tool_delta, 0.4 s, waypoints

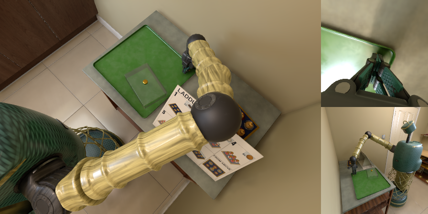R 188 901 493, 1 100 1, 71 0 -71, 0. Base. Camera 930, 4 96 28, 100 -4 0

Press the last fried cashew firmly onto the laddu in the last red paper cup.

R495494501500500500500 B500500500
